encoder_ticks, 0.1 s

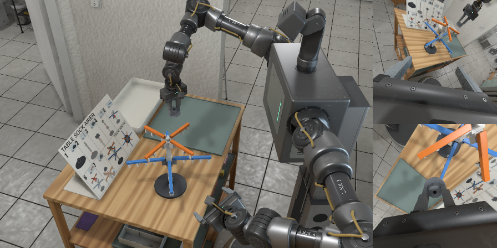R joints 108 31 -116 110 -70 9 -139, 499 -232 328, 0 0 -100, 81 59 0, 30. L joints 46 98 -65 133 -21 21 -93, 370 323 389, 34 -79 -52, -77 -55 33, 110. Torso joints 909. Base. Camera 449 1087 1368, 0 -76 -65, -100 1 -1
3280,2403,730,3301,1255,2151,463,30,2567,3159,1309,3561,1812,2291,995,110,909,0,0,2048

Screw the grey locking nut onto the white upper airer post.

3296,2332,747,3250,1249,2194,367,0,2567,3159,1309,3561,1812,2292,995,110,909,0,0,2048
